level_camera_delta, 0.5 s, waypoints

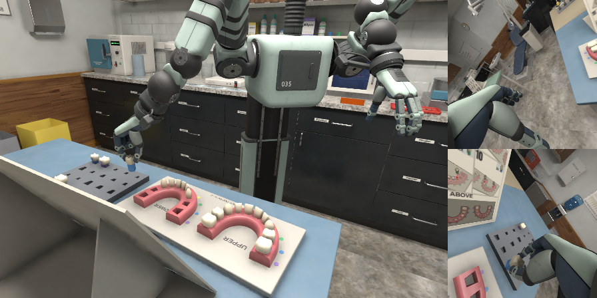R -225 277 584, 0 100 0, -97 0 24, 7, tips 13 26 104, 13 55 105, 5 37 53, -9 36 46. L 354 165 541, 0 100 0, -20 0 98, 81, tips 13 10 103, 18 -89 104, 3 -89 105, -11 -90 102. Base. Camera 395, 1 39 92, 100 -2 0

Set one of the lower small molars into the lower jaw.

R543505490500550500493t501513496i502488496m500500500r500500500 L500500500 B500500500
